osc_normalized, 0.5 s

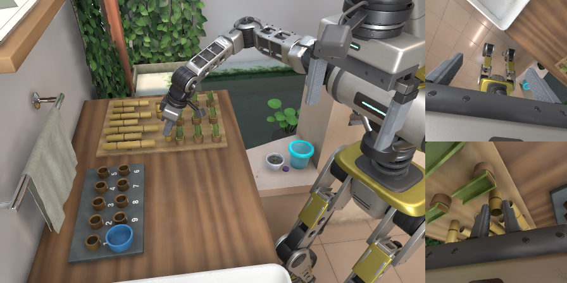R 399 -506 66, 24 -24 -94, 71 71 0, 22. L 389 109 480, 0 0 -100, 0 -100 0, 110. Base. Camera 737 333 748, -40 -66 -64, -85 53 -2

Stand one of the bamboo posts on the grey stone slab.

[0.446, 0.401, 0.240, 0.000, 0.000, 0.000, 0.78, 0.000, 0.000, 0.000, 0.000, 0.000, 0.000, -1.00, 0.000, 0.000, 0.000]
